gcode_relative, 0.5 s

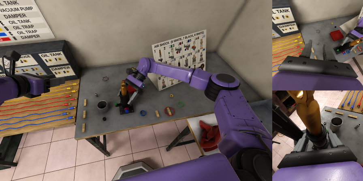R 479 -37 117, -47 67 -57, 82 58 0, 67. L 517 228 290, 69 -39 -61, -50 -87 0, 39. Base. Camera 123 -17 651, 59 -13 -80, -22 -98 0

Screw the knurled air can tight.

T1 G91 G1 X0.2 Y-0.1 Z0.6 A-0.2 B-0.1 C16.4 S26.7
